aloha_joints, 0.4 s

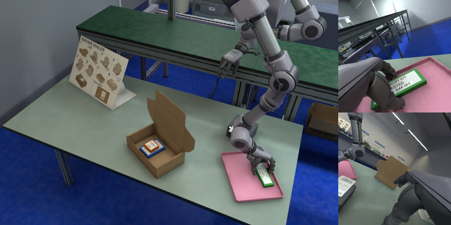R joints -50 -4 129 58 -71 -88, 114 -74 241, 7 36 -93, 34 87 36, 96, tips 15 -12 123, 26 105 124, 5 106 125, -11 40 66, -27 38 60. L joints -44 1 71 20 -67 -150, -206 261 23, -18 12 -98, 76 65 -7, 58, tips 15 -12 124, 24 -85 125, 5 -84 125, -11 -40 65, -27 -38 59. Torso joints 749. Base. Camera -235 1233 1112, 35 -67 -65, -88 -48 1
[-0.764, 0.026, 1.233, 0.356, -1.176, -2.617, 0.60, 0.015, -0.012, 0.124, 0.024, -0.085, 0.125, 0.005, -0.084, 0.125, -0.011, -0.040, 0.065, -0.027, -0.038, 0.059, -0.880, -0.074, 2.249, 1.006, -1.241, -1.542, 1.00, 0.015, -0.012, 0.123, 0.026, 0.105, 0.124, 0.005, 0.106, 0.125, -0.011, 0.040, 0.066, -0.027, 0.038, 0.060, 0.749, 0.000, 0.000, 0.000]

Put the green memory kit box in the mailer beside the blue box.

[-0.752, 0.024, 1.208, 0.357, -1.164, -2.622, 0.59, 0.015, -0.013, 0.124, 0.024, -0.082, 0.125, 0.005, -0.081, 0.125, -0.011, -0.040, 0.066, -0.027, -0.038, 0.060, -0.881, -0.072, 2.250, 1.007, -1.241, -1.541, 1.00, 0.015, -0.011, 0.123, 0.026, 0.106, 0.124, 0.005, 0.106, 0.125, -0.011, 0.040, 0.067, -0.027, 0.037, 0.060, 0.749, 0.000, 0.000, 0.000]
